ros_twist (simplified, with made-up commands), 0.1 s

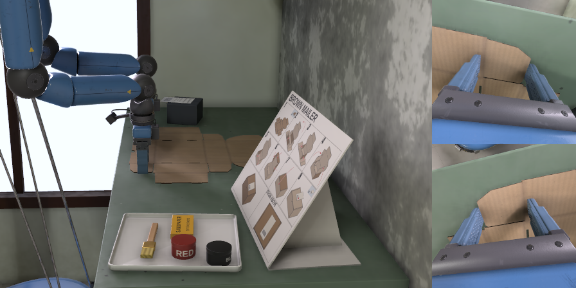R 373 -80 14, 1 5 -100, 17 98 5, 76. L 423 215 14, -1 -5 -100, 17 98 -5, 77. Base. Camera 160 -1714 593, 24 92 -30, 97 -25 2

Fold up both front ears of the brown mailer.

right_twist: {linear: {x: 0.000, y: 0.000, z: 0.000}, angular: {x: 0.00, y: 0.00, z: 0.00}}
right_gripper: {position: 0.075}
left_twist: {linear: {x: 0.000, y: 0.000, z: 0.000}, angular: {x: 0.00, y: 0.00, z: 0.00}}
left_gripper: {position: 0.075}
cmd_vel: {linear: {x: 0.000, y: 0.000}, angular: {z: 0.00}}
